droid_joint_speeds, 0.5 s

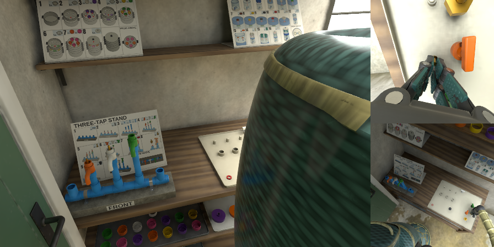R joints 101 68 45 97 -90 -56 51, 655 -550 36, 0 0 -100, 40 91 0, 6. Torso joints 774. Base. Camera -141 310 722, 85 -21 -48, -26 -97 -4

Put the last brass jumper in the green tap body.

[0.09, 0.05, 0.05, 0.10, -0.02, -0.14, 0.05, 1.00, -0.005, 0.000, 0.000, 0.000]
